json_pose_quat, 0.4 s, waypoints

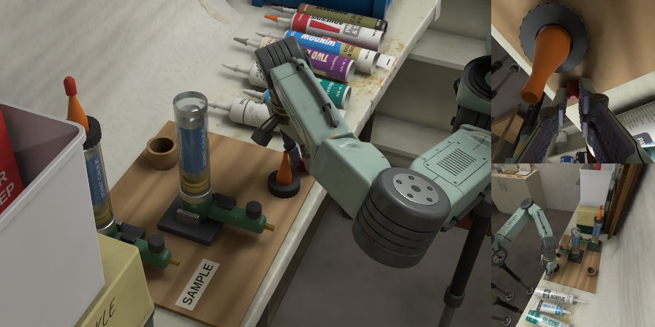R 500 -124 35, -24 -14 -96, 50 -87 0, 14. Base. Camera 700 813 877, -7 -74 -67, -100 9 0
{"arm": {"position": [0.500, -0.124, 0.035], "rotation": [0.036, 0.957, 0.256, -0.134], "gripper": 0.014}, "base": [0.000, 0.000, 0.000]}

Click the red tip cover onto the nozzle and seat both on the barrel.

{"arm": {"position": [0.506, -0.118, 0.106], "rotation": [0.045, 0.940, 0.313, -0.131], "gripper": 0.001}}
